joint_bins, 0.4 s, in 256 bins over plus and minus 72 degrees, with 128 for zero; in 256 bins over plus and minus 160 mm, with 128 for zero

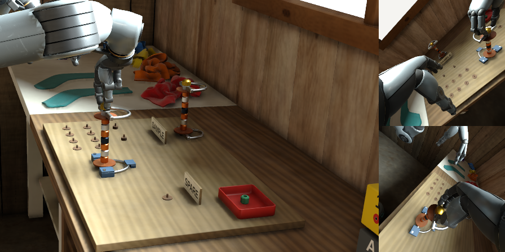R joints 98 54 -84 107 117 -47 -21, 517 48 195, 0 0 -100, 6 100 0, 28, tips 17 25 123, 26 69 125, 6 69 125, -13 40 66. L joints 14 39 16 144 52 -115 23, 442 299 241, -1 0 -100, -99 16 1, 96, tips 17 13 122, 29 -106 123, 6 -107 125, -18 -107 121. Torso joints 671. Base. Camera 116 -1359 630, 39 87 -32, 92 -39 7

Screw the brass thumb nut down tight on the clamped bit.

116 97 152 81 148 64 41 73 128 128 128 128 128 128 128 128 128 128 128 128 128 128 128 128 128 128 128 255 128 128 128 128 128 128 128 128 128 128 128 128 128 128 128 128
